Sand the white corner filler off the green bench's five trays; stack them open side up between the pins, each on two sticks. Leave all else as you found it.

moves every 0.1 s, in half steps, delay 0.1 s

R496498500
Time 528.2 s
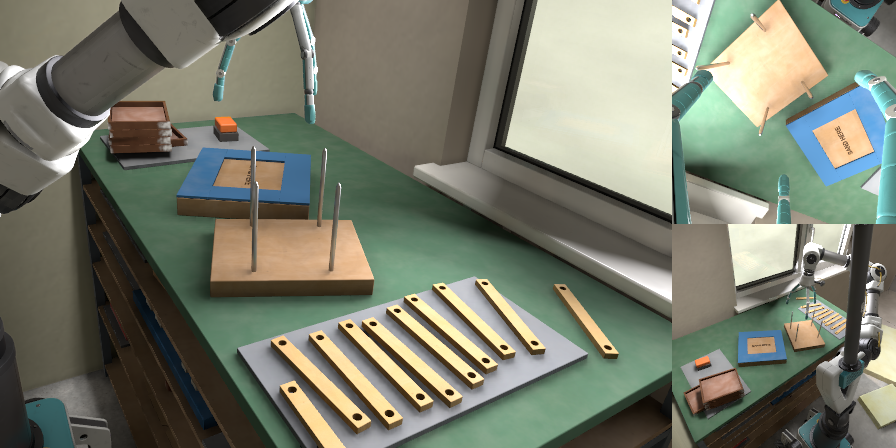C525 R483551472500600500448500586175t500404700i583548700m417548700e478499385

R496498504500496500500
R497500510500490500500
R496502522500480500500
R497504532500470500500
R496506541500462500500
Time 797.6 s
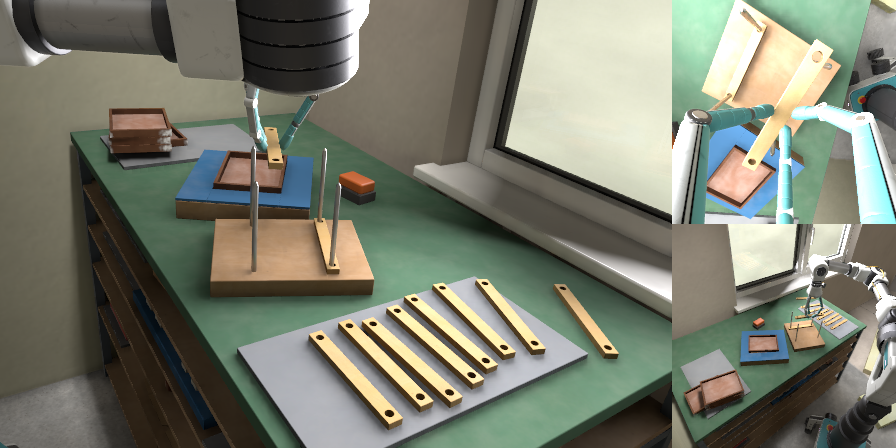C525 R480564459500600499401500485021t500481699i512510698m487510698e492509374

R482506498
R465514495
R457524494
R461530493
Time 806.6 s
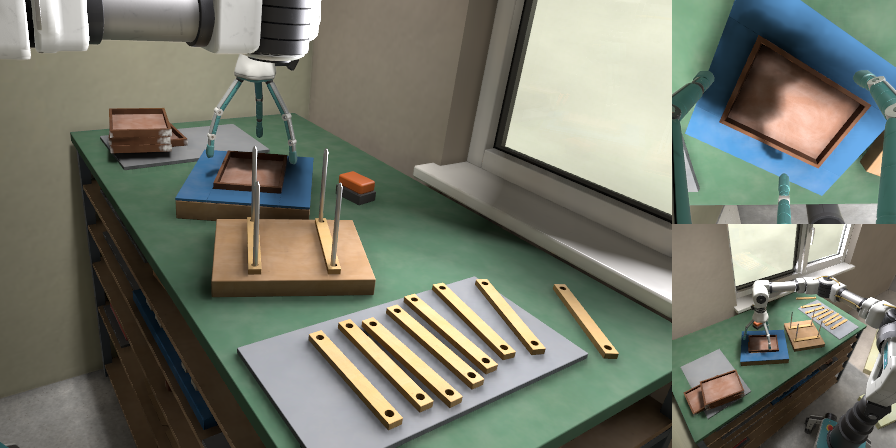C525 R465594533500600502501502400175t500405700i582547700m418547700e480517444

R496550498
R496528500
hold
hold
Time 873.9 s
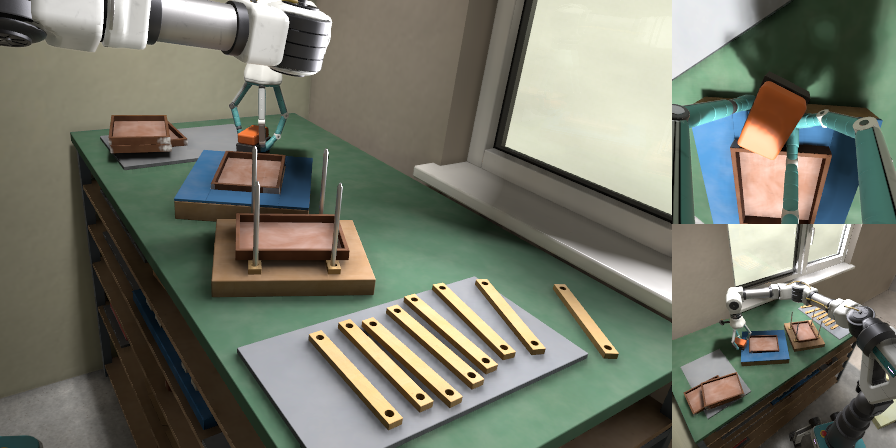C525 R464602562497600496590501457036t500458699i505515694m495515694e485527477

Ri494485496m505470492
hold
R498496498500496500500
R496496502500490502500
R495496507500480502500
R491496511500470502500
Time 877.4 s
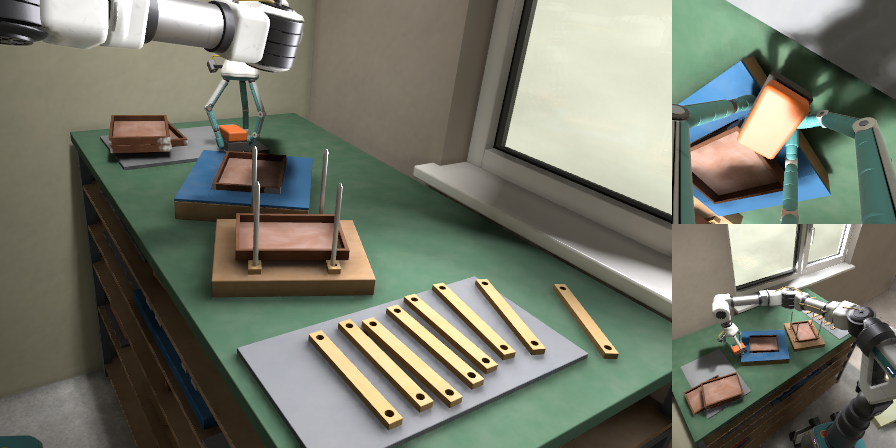C525 R452602565503598481586507550036t500458699i505515694m495515694e474530491

R521500508
R490496527
R469492513i496485496m507471491
R471490487
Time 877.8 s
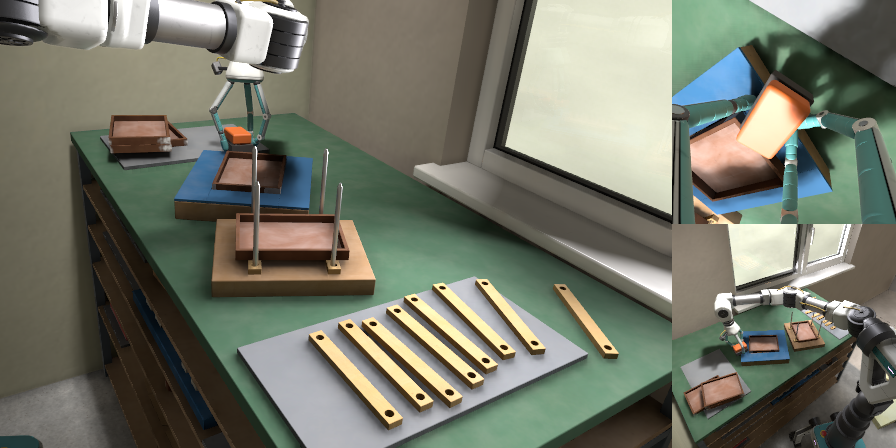C525 R455603564502598481586508550036t500458699i504515694m494514694e475529491

R507498469
R536502477
R523500508
R490498527
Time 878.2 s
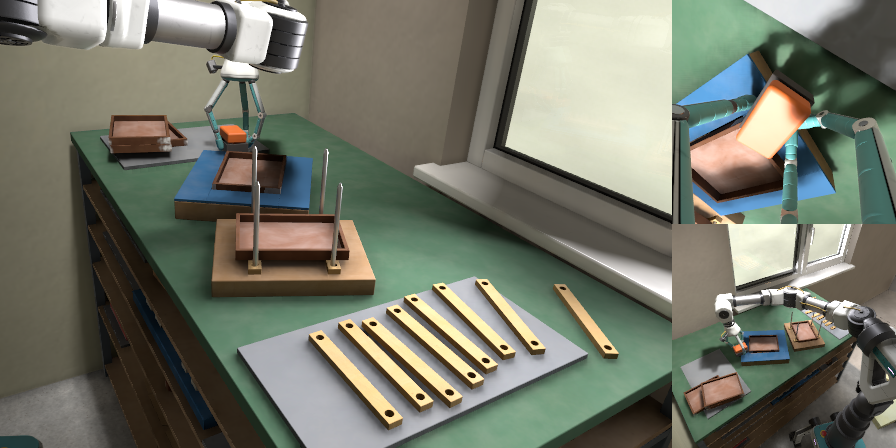C525 R454602563503598482586507550036t500458699i504515694m495514694e476529489

R467492513
R471492485
R509498469
R538502476
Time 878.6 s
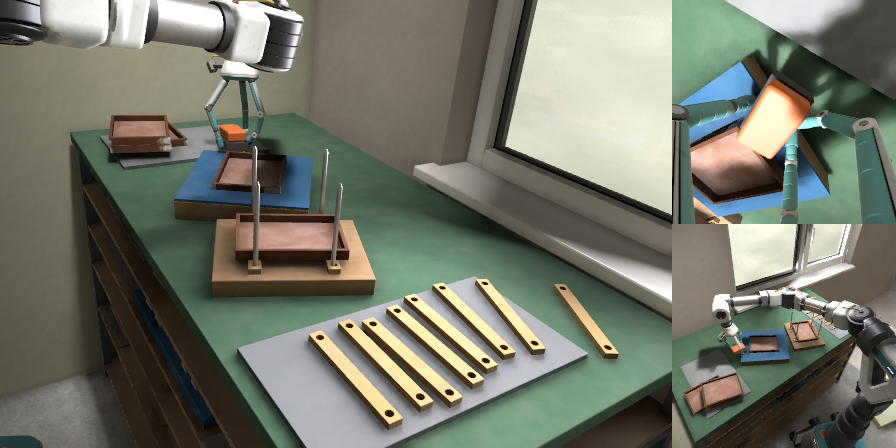C525 R452602565503598481586507550036t500458699i504515694m495514694e474530491

R521500508
R488496527i497484496m508472491
R467490513
R471490487
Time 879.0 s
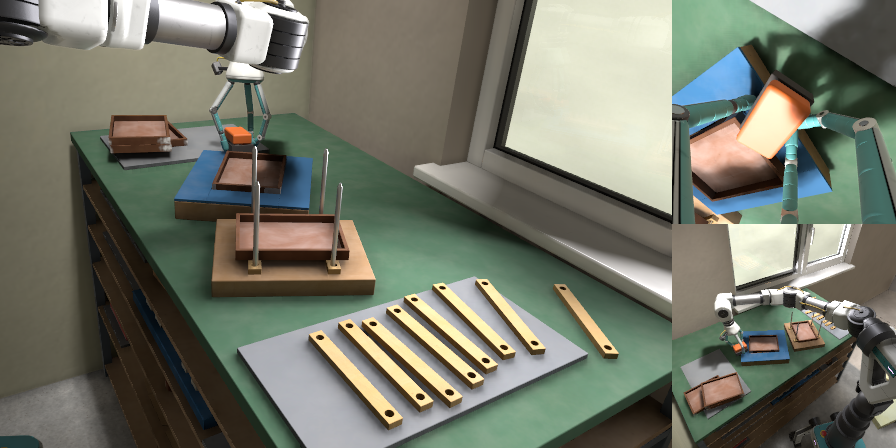C525 R455603564502598481586508550036t500458699i504515694m495514694e475530491

R509498469
R538502476
R523500508
R488496527
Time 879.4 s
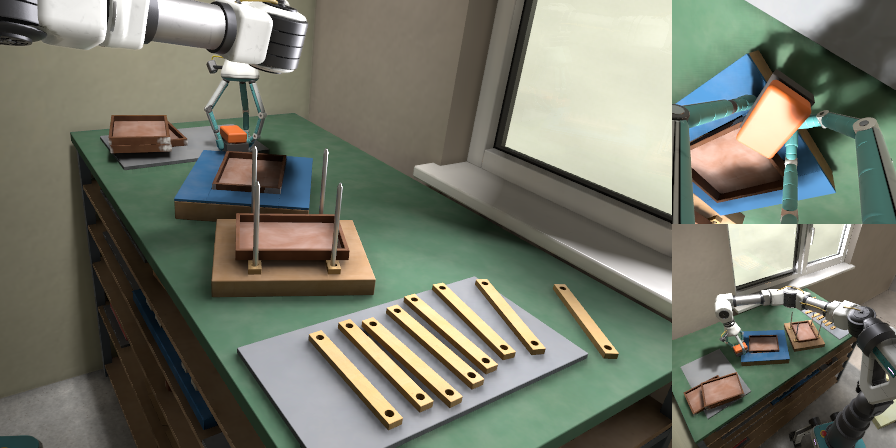C525 R454602563503598482586507550036t500458698i505515694m495514694e476529489

R465492513
R471492485
R507498469
R538502476
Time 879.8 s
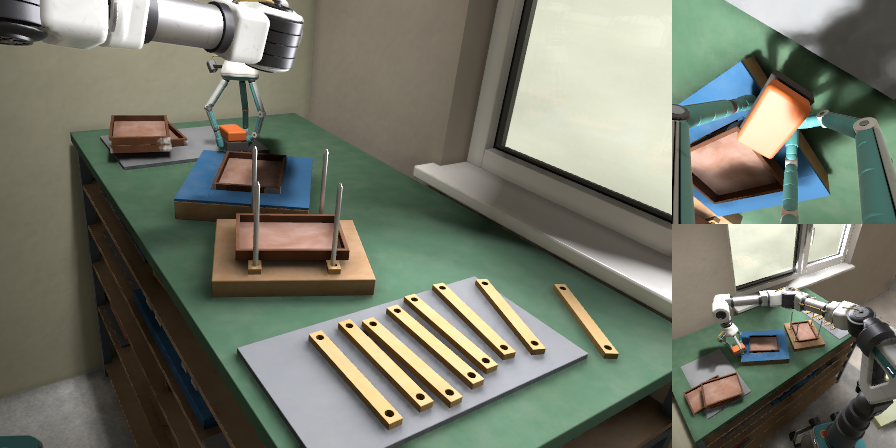C525 R452602565503598481586507550036t500458699i505515694m495514694e474530491

R521500508
R488496527t499538491i497483497m508473492
R467492513
R471492487
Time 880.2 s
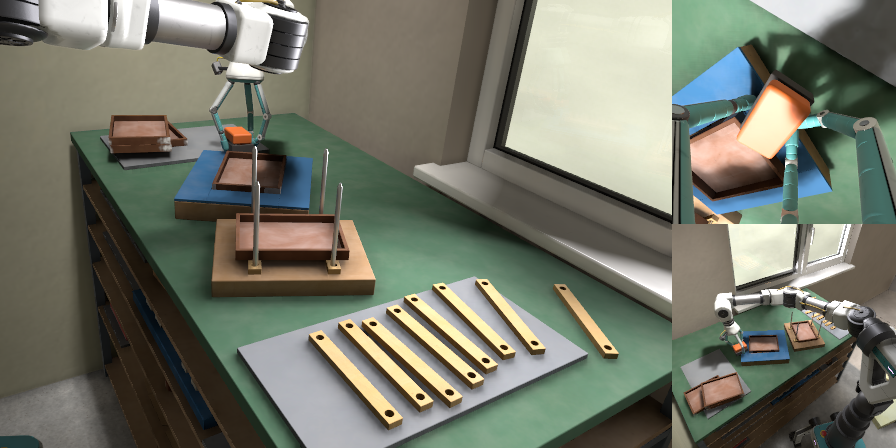C525 R455603564502598481586508550036t500458699i505515694m495514694e475530491

R509498469
R538502476
R523500508
R488496527
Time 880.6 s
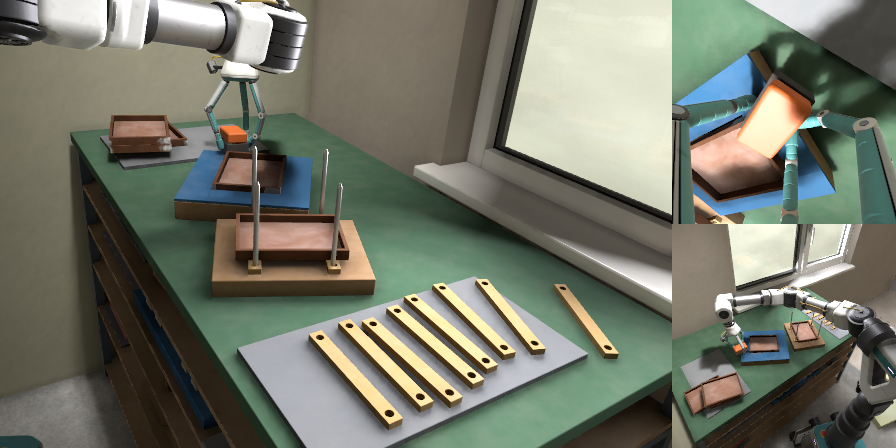C525 R454602563503598482586507550036t500458699i505515694m495514694e476530489

R465490513
R471490485
R507498469
R538502476
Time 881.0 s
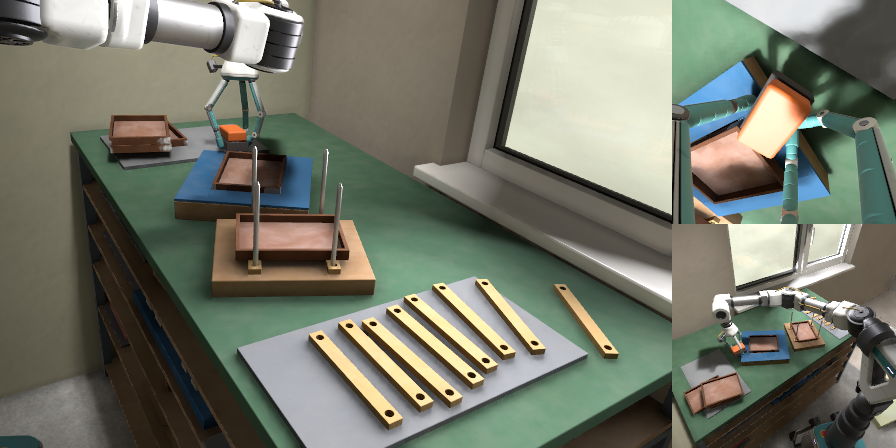C525 R452602565503598481586507550036t500458699i505515694m495514694e474530491

R521500508
R488498527t499537491i497482496
R467492513
R471492487
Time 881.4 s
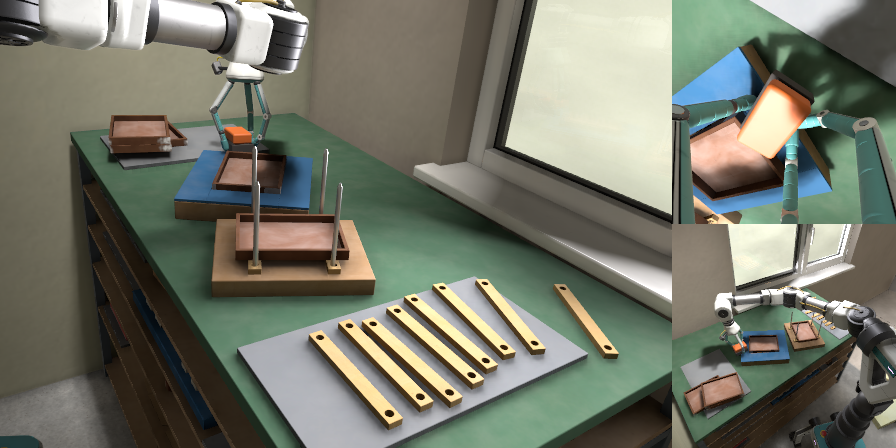C525 R455603564502598481586508550036t500458699i505515694m495514694e475530491

R509496471
R536502477
R521500508
R486496527
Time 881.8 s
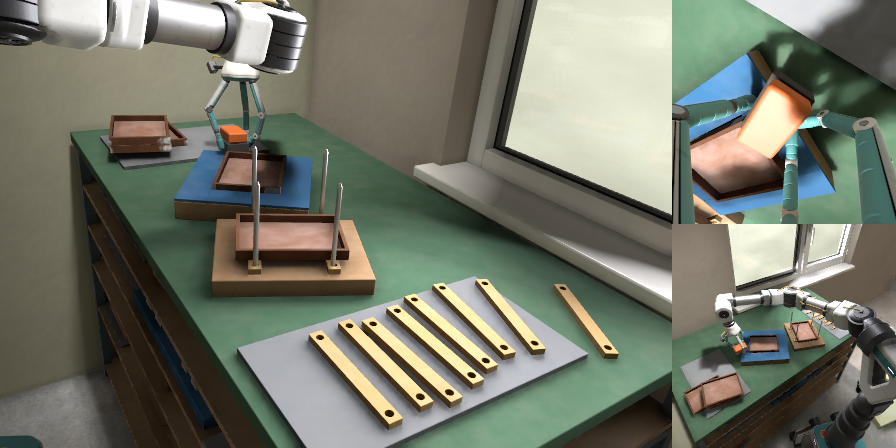C525 R455602563503598482586507550036t500458699i505515694m495514694e476530489

R467490513
R472492484
R509498469
R536502477t499538491i497481496m508474492
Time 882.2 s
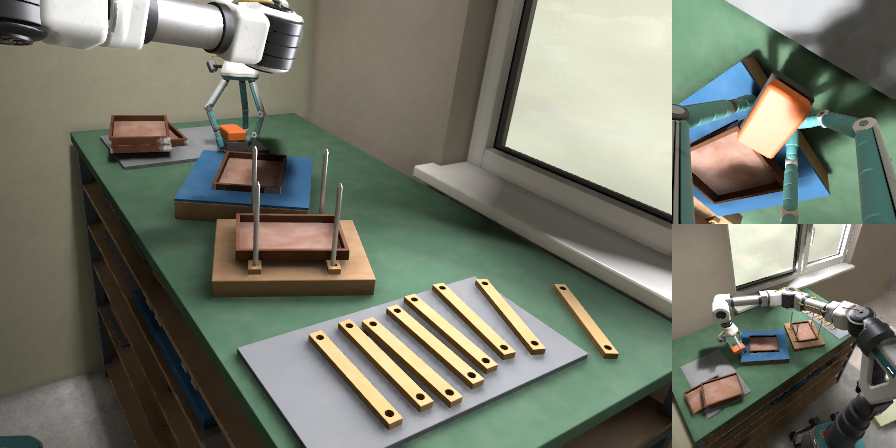C525 R452602565503598481586507550036t500458699i505515694m495514694e474530491

R521500508
R488496527
R467492513
R471492485
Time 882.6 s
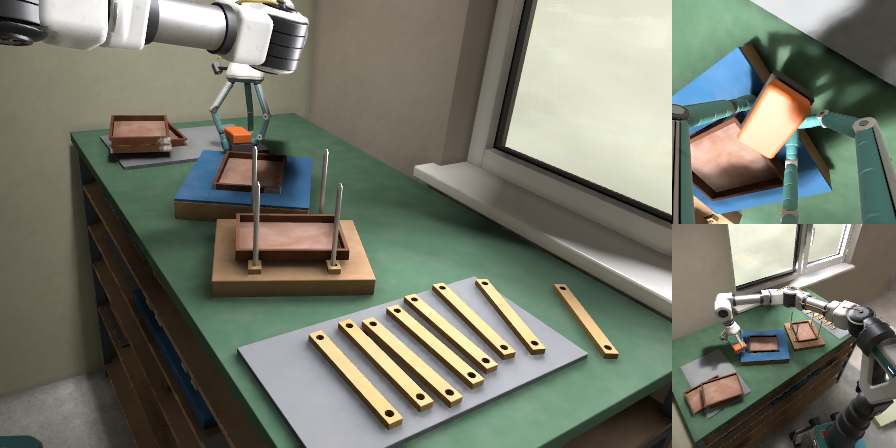C525 R455603564502598481586508550036t500458699i505515694m495514694e475530491

R507498469
R540502480502502502500
R547500528513508507500
R534498565523512510500
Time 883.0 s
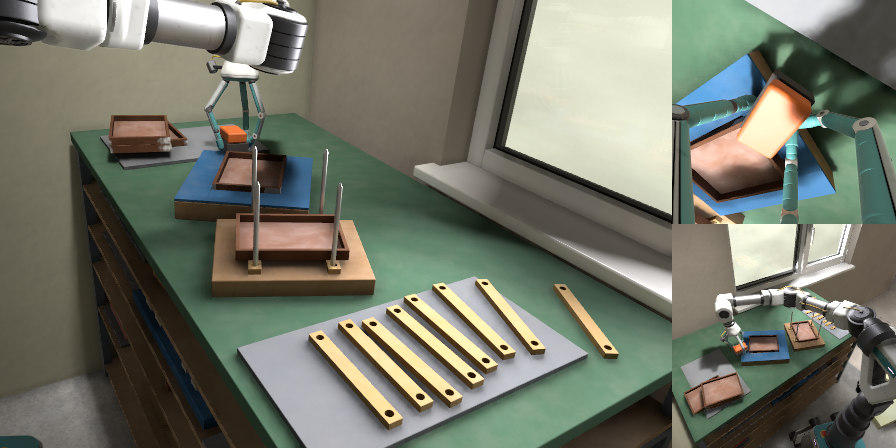C525 R454602563502598482587507550036t500458699i505515694m495514694e476530489

R514492567523512510500
R502492542
hold
hold
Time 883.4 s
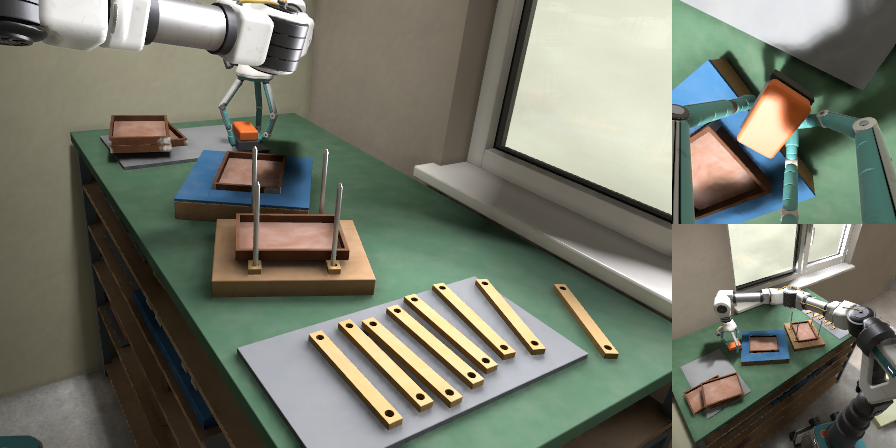C525 R458602572497600492589507545036t500458699i505515694m495514694e476530490

hold
hold
R476496474491488495500
R456494454483476491500t499538490i498480495m508475492
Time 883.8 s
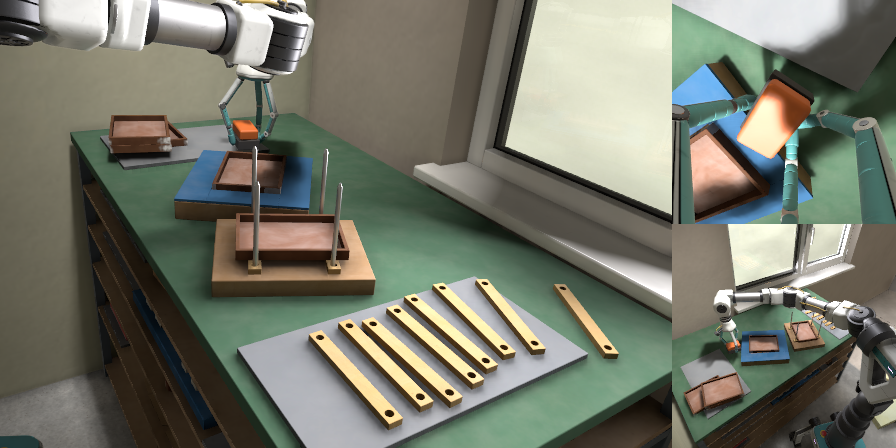C525 R458602573496600492589507545036t500458699i505515694m495514694e476530490

R450494440481472490500
R467494443485478491500
R508500455
R538504475
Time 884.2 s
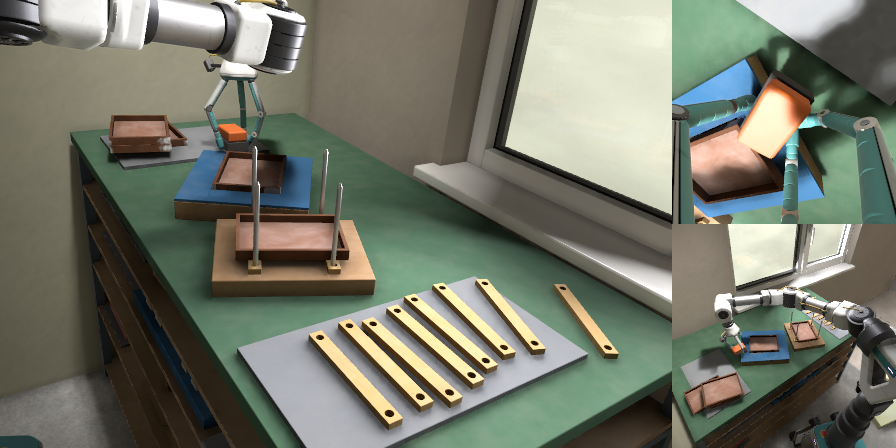C525 R452602564503599483582506556036t500458698i505515694m496515694e475530490

R523502506498498500500
R490496523
R469490511
R471490487
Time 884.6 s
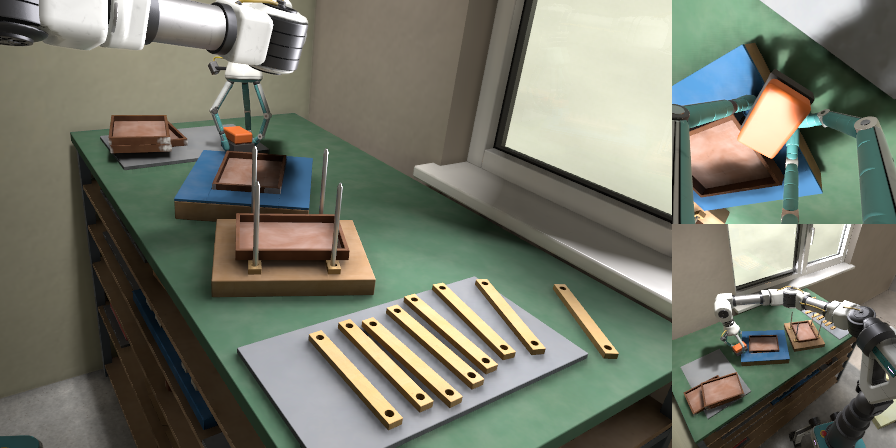C525 R455603565504598482582507557036t500458698i506515694m496515694e475530490

R507498471
R536502479
R521500506
R492498523
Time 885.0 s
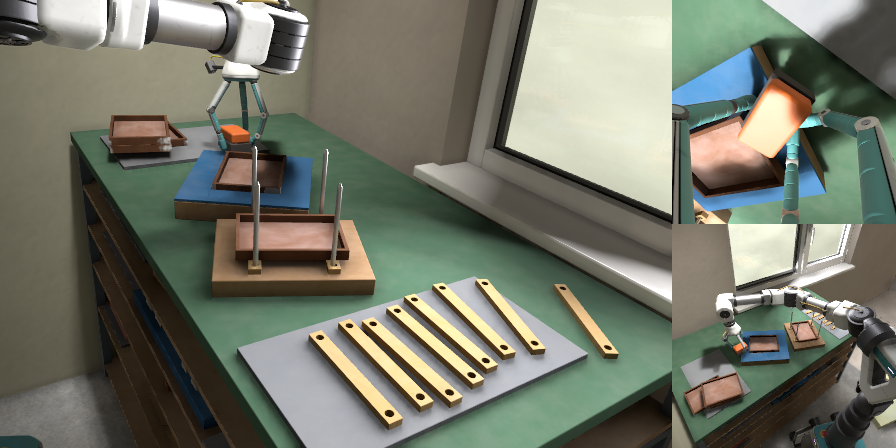C525 R455602563504598483582507557036t500458698i506515694m497515694e476530489

R469492511t499537491i496480496
R473492486t499537491
R508498473t499537491m506476494
R536502479
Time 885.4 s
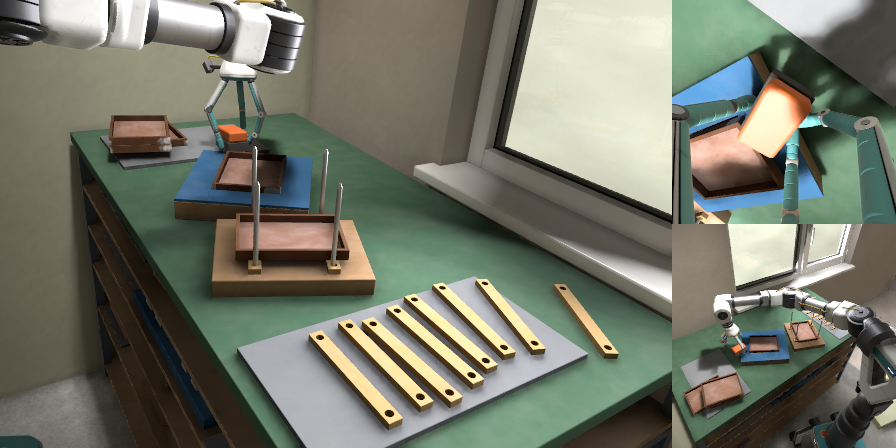C525 R453602564504598482582507557036t500458699i506515694m496515694e475530491

R521500508
R490496523
R469490511
R471492487
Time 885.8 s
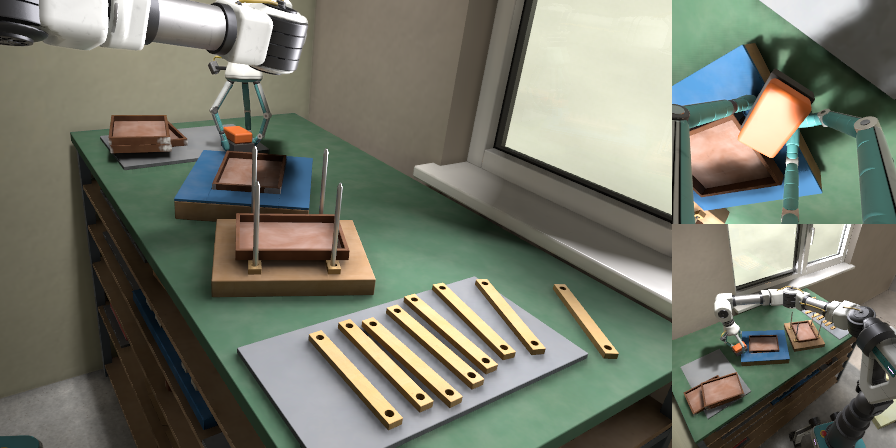C525 R455602565504598482582507557036t500458698i506515694m497515694e475530490

R507498471
R536502479t499537491i495479495
R521500506
R490498523
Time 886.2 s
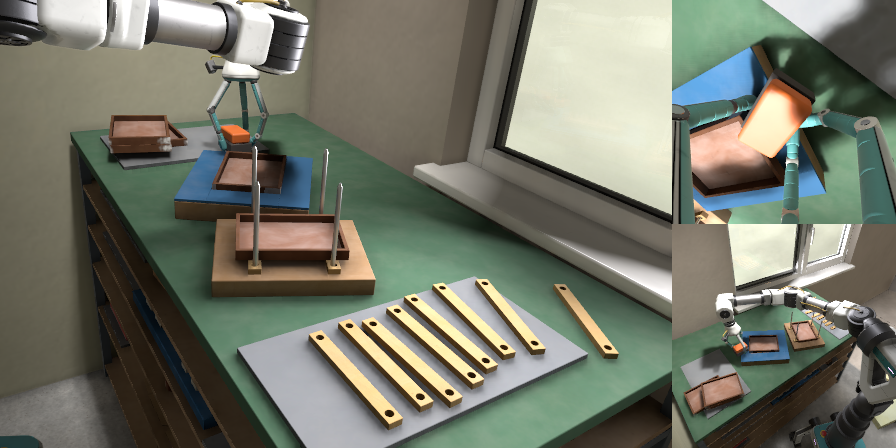C525 R455602563504598483582507557036t500458698i506515694m497515694e476530489

R469492511
R473492486
R508498473
R536502479
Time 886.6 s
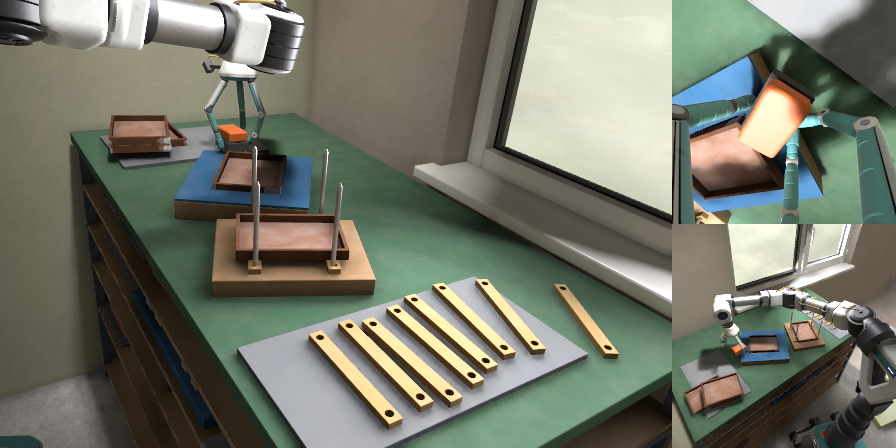C525 R453602564504598482582507557036t500458699i506515694m497515694e475530491

R521500506
R490496523
R469490511m505475494e482496524
R471492487
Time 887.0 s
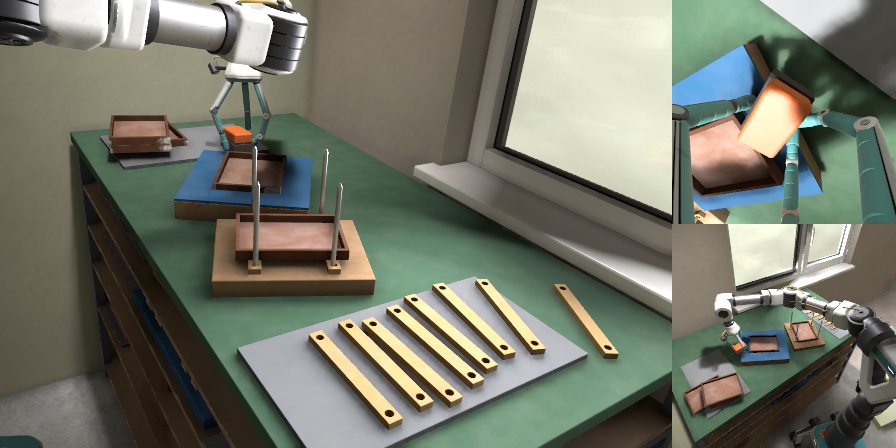C525 R455602565504598482582507557036t500458699i506515694m497515694e475530490

R508498473
R540502480502502500500
R545502514509514505500
R534500541515524509500
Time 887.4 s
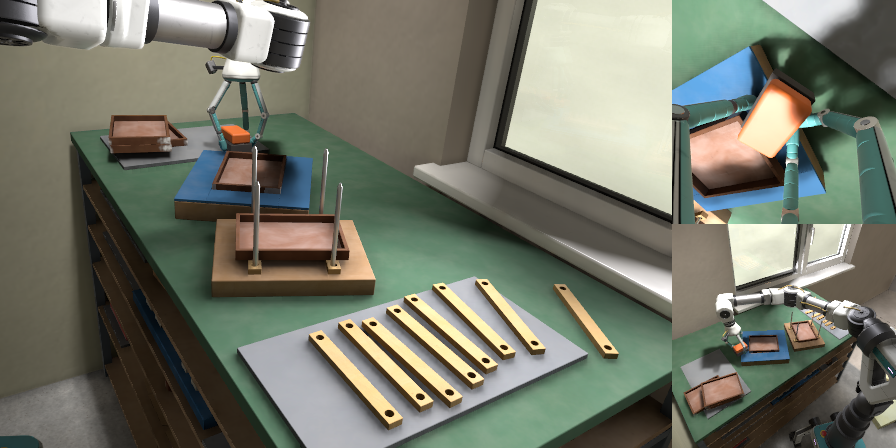C525 R456603563504598483582507557036t500458699i506515694m496515694e476529489

R515492557519526510500
R503492552515522507500
R499492534510514505500
hold
